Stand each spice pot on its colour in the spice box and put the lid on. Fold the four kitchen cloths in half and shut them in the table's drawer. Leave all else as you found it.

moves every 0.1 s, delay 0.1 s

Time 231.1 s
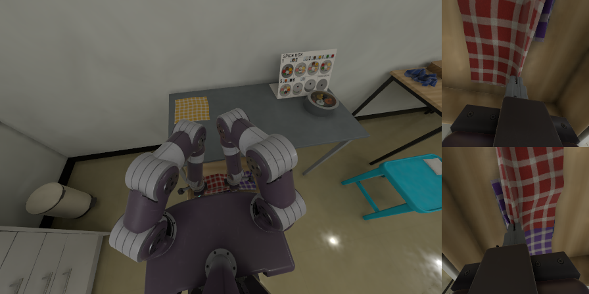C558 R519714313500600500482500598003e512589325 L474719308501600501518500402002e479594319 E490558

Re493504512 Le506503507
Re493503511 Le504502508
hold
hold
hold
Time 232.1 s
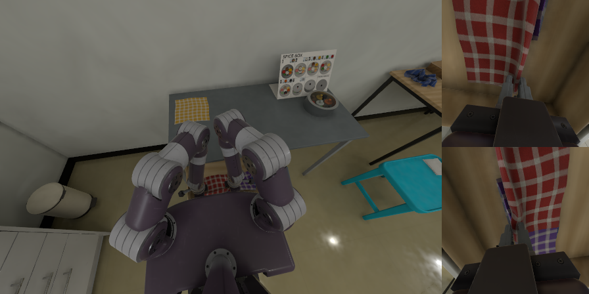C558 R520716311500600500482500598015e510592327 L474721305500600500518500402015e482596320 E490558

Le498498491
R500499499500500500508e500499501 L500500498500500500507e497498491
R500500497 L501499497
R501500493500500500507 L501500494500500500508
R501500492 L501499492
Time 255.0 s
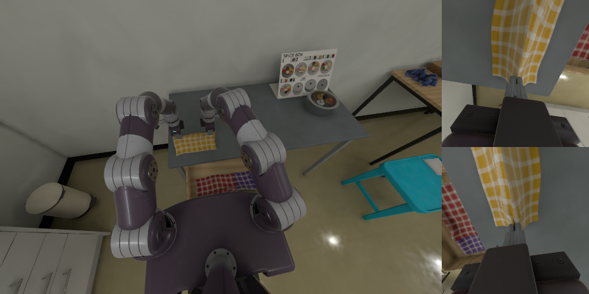C558 R488674382499600501482499598003e513574332 L443673376500600501518501402002e447572323 E490558

R508473485 L507472486
R509475485 L508475485
R512482482 L511481482
R516489479 L514488478
R518494477 L517493476
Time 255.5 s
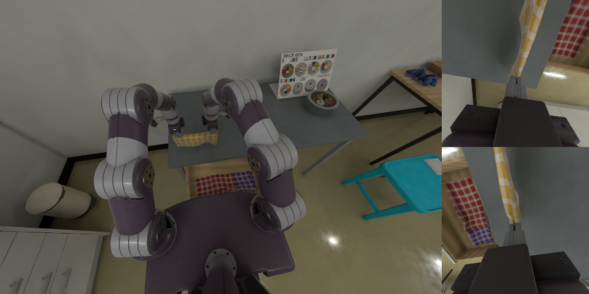C558 R493663373499600501482499598003e517562325 L448663368500600501518501402002e450560315 E490558

R520497475 L519496475
R520498475 L519498474
R520499475 L520499474
R520499474 L519499473
R520499475 L519499474
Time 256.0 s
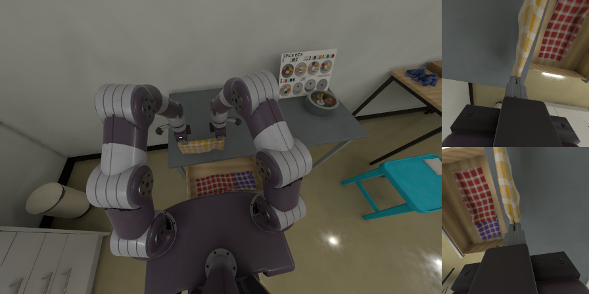C558 R503663361499600501482499598003e523554318 L458662355500600501518501402002e455554308 E490558

R519503475 L518503474
R516508477 L515507476
R514515479 L513514478
R511519481 L511519480
R510522482 L509523481
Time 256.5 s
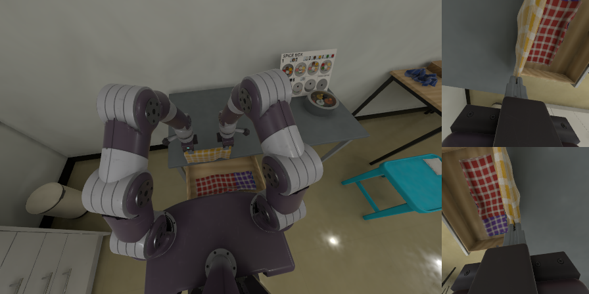C558 R511668350499600500482500598003e526552315 L466667344500600500518500402002e460553306 E490558

R509524483 L508524483
R506526487 L505526486
R504527492 L503528490
R501526497 L501527495
R501523498 L500523497
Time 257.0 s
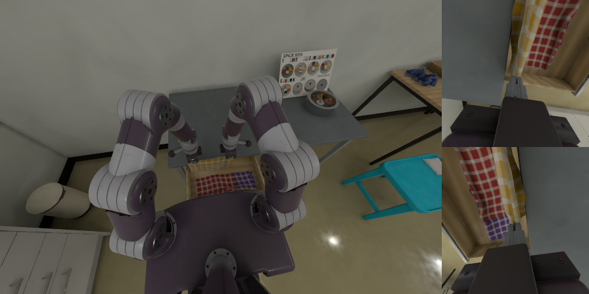C558 R514682344499600500482500598003e524560321 L468681339500600500518500402002e463561311 E490558

R500517499 L499517498
R500512499 L499512498
R500506499 L499507498
hold
hold
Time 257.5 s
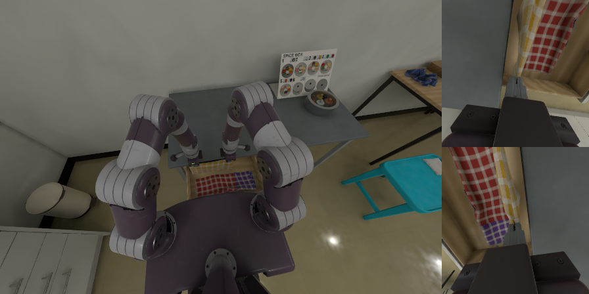C558 R514688344499600500482500598003e522565323 L468687338500600500518500402002e464565314 E490558

hold
hold
hold
hold
hold
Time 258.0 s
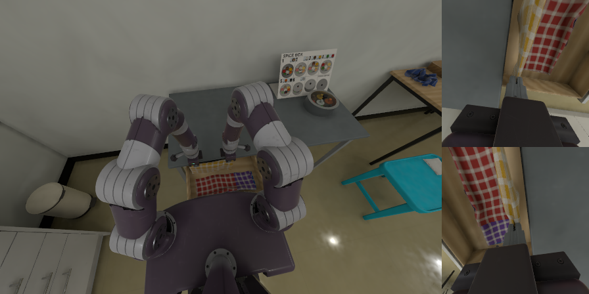C558 R514688344499600500482500598003e522565323 L468687338500600500518500402002e464565314 E490558

hold
hold
hold
hold
hold
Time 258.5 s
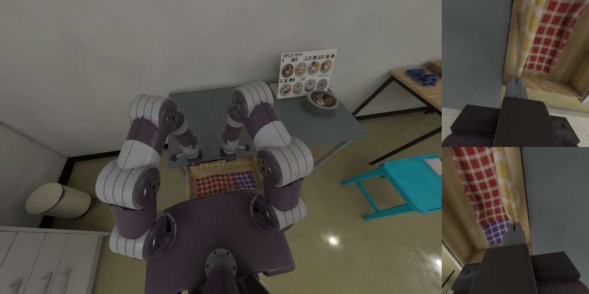C558 R514688344499600500482500598003e522565323 L468687338500600500518500402002e464565314 E490558

hold
hold
hold
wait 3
R500502499 L500502499
R500505499 L500506498
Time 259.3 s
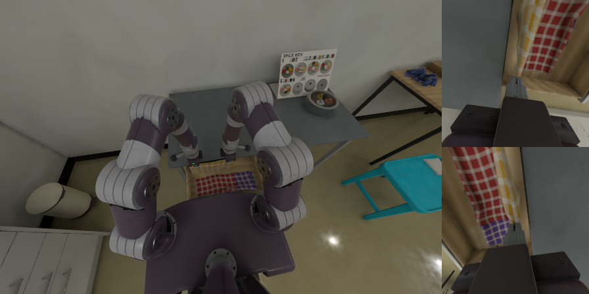C558 R514688344499600500482500598003e522565324 L468687338500600500518500402002e464565314 E490558

R500509499 L499511498
R501512499 L499513498
R501514497 L500514497
R501513496 L500515494
R501511493 L501512491
